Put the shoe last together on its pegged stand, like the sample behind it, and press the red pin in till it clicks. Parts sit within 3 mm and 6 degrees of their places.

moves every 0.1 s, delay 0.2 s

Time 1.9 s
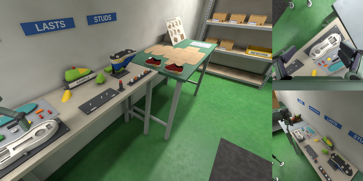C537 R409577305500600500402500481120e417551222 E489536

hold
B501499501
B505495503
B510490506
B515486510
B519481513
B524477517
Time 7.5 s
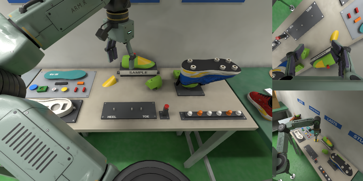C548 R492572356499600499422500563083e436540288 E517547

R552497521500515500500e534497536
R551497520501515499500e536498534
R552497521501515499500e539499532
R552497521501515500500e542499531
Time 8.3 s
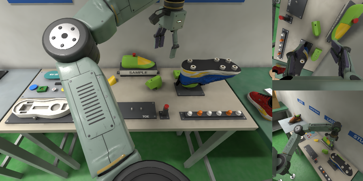C548 R536569373500600500458500591083e468538318 E517547

R551498521501515499500e555503518
R549499520501514500500e555503513
R543502518501513500500e551504509
R534509515501511500500e539506506
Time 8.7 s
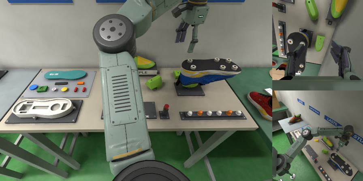C548 R558568381500600499479501598083e490539326 E517547

R523515511501509500500
R511516506501506499500
R503512502
R500507501
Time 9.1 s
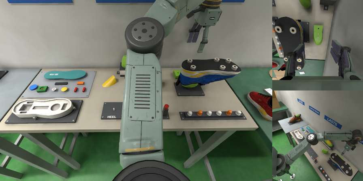C548 R571572387500600499495500600083e508541329 E517547

R500503501500500500500
hold
hold
R501505501500500500492
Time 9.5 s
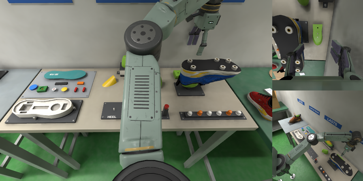C548 R571575387500600500496500600083e508543330 E517547

R503513503
R504525504
R503534503500501500500
R502540503e489517505
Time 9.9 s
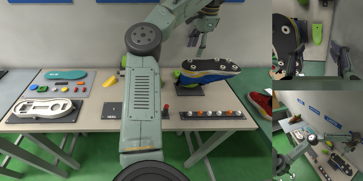C548 R572578388500600500496500600076e508545331 E517547

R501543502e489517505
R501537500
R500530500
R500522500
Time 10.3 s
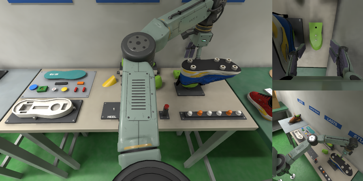C548 R573595389500600500497500600075e504552333 E517547

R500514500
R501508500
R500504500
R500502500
